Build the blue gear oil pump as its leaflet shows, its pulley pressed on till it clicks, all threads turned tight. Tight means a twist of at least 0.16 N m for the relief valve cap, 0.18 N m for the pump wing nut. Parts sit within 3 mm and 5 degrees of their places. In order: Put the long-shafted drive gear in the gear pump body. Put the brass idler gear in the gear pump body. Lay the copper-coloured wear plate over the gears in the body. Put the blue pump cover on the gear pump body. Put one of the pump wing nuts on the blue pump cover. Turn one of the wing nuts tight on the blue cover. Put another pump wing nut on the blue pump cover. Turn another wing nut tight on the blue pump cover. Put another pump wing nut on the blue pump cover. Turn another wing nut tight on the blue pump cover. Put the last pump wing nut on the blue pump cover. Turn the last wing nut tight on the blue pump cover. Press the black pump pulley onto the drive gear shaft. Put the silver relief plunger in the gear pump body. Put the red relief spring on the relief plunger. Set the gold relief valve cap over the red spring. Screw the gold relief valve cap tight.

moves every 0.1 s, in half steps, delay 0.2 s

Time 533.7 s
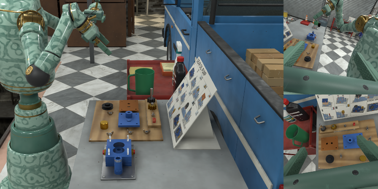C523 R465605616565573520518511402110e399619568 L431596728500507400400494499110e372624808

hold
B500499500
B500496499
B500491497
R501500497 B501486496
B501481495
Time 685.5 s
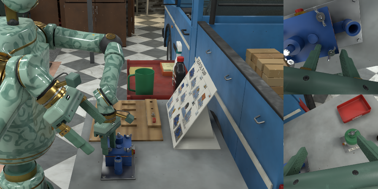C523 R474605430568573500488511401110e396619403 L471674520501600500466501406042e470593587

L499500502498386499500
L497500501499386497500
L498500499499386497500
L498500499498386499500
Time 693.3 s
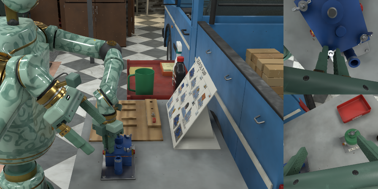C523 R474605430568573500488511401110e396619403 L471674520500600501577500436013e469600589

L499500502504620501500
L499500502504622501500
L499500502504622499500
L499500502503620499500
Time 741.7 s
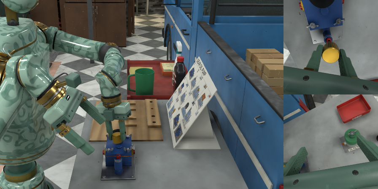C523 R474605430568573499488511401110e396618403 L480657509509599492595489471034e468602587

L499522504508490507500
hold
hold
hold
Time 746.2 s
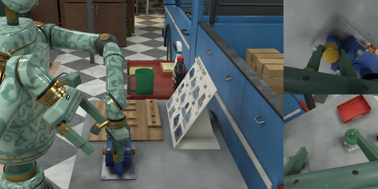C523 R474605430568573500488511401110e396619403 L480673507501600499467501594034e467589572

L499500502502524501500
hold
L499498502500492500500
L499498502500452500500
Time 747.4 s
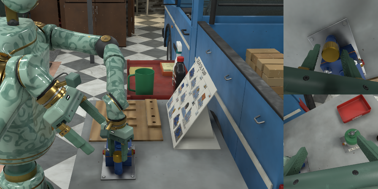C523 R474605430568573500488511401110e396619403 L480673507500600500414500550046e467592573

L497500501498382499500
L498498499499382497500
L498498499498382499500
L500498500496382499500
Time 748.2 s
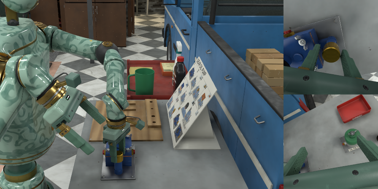C523 R474605430568573500488511401110e396619403 L480673508500600501466500406046e467598575

L498500499498382499500
L500500500498382499500
L500500500499382497500
L498500499498384499500
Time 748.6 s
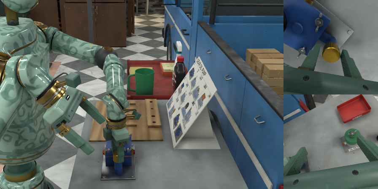C523 R474605430568573500488511401110e396619403 L479673508499600501551501414046e466604576

L498498499496392499500
L499498502498430499500
L499500502500474500460
L500500500500496500460
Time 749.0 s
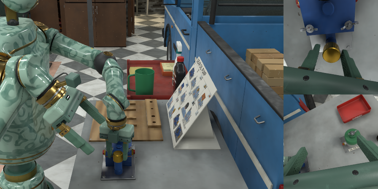C523 R474605430568573500488511401110e396619403 L480673507499600500598501481046e465609577

L498500499500502500460
L496498499500502500490
L496498499500508500490
L496500499502550501490
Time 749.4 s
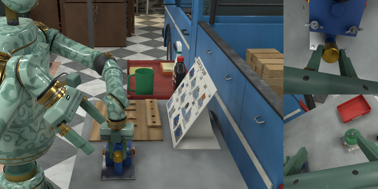C523 R474605430568573500488511401110e396619403 L480673508499600500600501493034e465610577

L498500499502594501500
L497500501502616501500
L497500501504618501500
L497500501504618501500
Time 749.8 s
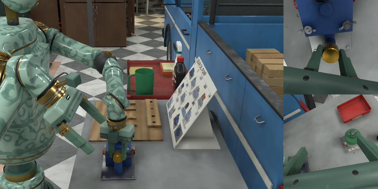C523 R474605430568573500488511401110e396619403 L480673508500600500592500460034e465607577

L497500501504620501500e504480493
L497500501504618499500
L497500503504618499500
L497500503506618500500
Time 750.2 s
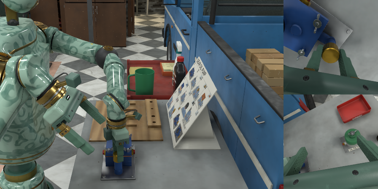C523 R474605430568573500488511401110e396619403 L480673507500600499527499404034e467602576

L497500503506618500500
L497500503506618500500
L499500504507618498500
L499500504505618497500
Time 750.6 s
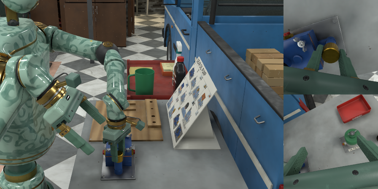C523 R474605430568573500488511401110e396619403 L480673507500600499443499418034e467598575

L499500504505618497500
L499500504505618497500
L501500504505618497500e499488491
L501500504503618497500
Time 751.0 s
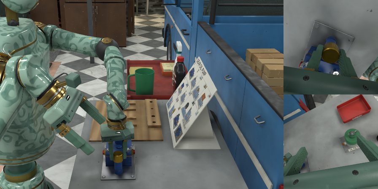C523 R474605430568573500488511401110e396619403 L480674507499600499400499491034e467593574

L501500504503618497500
L501500504503618497500
L501500504503618499500
L501500504504618499500
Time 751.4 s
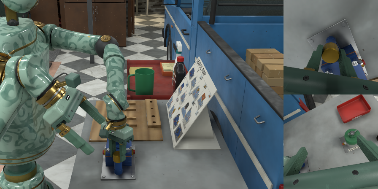C523 R474605430568573500488511401110e396619403 L479674507500600499429501571034e467591573

L501498504504610499500
L501498504504570499500
hold
hold
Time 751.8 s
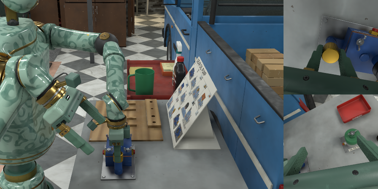C523 R474605430568573500488511401110e396619403 L479674507500600498507502600034e467588572

hold
L501498503503500499512
hold
hold
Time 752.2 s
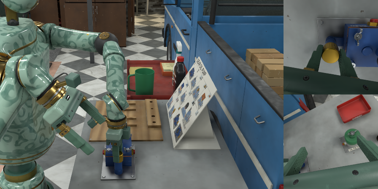C523 R474605430568573500488511401110e396619403 L479674507500600499518501598034e467588572

hold
L500500500500472500500
L500500500498426499500
L499500502496394499500
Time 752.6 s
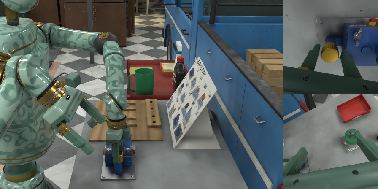C523 R474605430568573500488511401110e396619403 L480674507500600500516500599046e467587571

L499500502496384499500e503516511
L500500500498382499500
L500498500498382499500
L498498499496382499500
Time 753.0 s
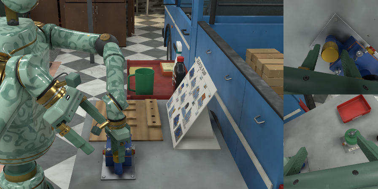C523 R474605430568573500488511401110e396619403 L480674507500600499443501582046e467589573

L497500501496382499500
L499500502498382499500
L500500500498382499500
L500500500496382499500
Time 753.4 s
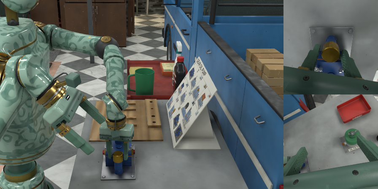C523 R474605430568573500488511401110e396619403 L480674508501600500400501509046e467592574

L498498499496382499500
L497498501498384499500e498524506
L498500499498382499500
L500500500498382499500
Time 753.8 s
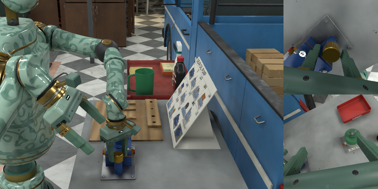C523 R474605430568573500488511401110e396619403 L480673508500600500430500429046e467595575

L500500500498382499500
L497500501498382499500
L498500499498382499500
L498500499498382499500
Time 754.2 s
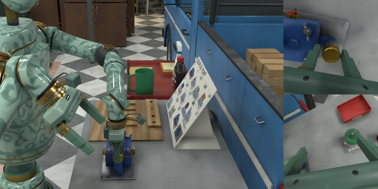C523 R474605430568573500488511401110e396619403 L480674508500600500510500400046e467601576

L498498499498384499500
L498498499498384499500
L498500499498382499500
L499500502498406499500
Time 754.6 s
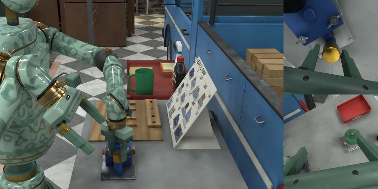C523 R474605430568573500488511401110e396619403 L480673507499600500582501443046e466605576

L499500502500454500500
L500500500500490500460
L498500499501500498460
L498500499500500500464
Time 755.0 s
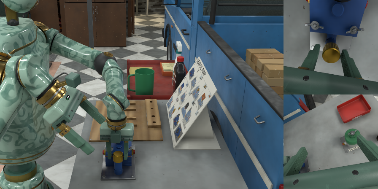C523 R474605430568573500488511401110e396619403 L480674508499600500600501493046e465609577

hold
L497500501500528500500
L497500501502574501500
L497500501502608501500e505482497
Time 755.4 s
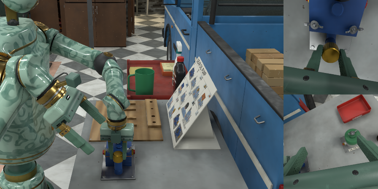C523 R474605430568573500488511401110e396619403 L480674508499600500600501491034e465609577

L497500501504618501500
L497500501504618499500
L497500501504618499500
L497500501504620501500
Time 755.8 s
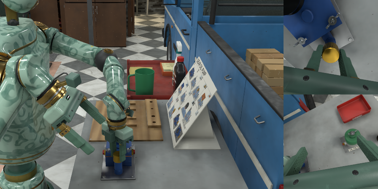C523 R474605430568573500488511401110e396619403 L480674507500600500566500425034e466606577

L497500501504620501500
L499500504504618499500
L499500504506618500500
L499500504506618500500
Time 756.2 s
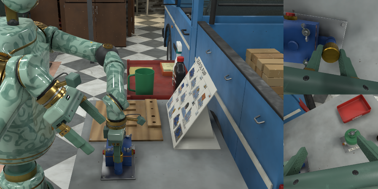C523 R474605430568573500488511401110e396619403 L480674507500600499484499401034e467600576

L499500504506618500500
L499500504507618498500
L499500504505618497500e501486492
L499500504505618497500
